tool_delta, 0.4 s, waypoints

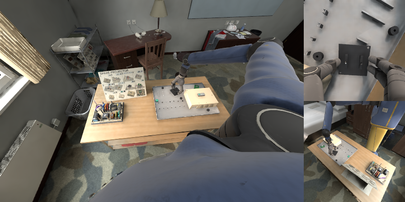R 263 814 765, -9 100 -1, -47 -4 88, 78, tips 0 -51 177, 15 50 179, -15 50 178. Base. Head -26 53. Camera 1650, 0 80 60, 100 0 0

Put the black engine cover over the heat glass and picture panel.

R500500505500500500501t500499500i500501499m500500500 B500501500 E501500
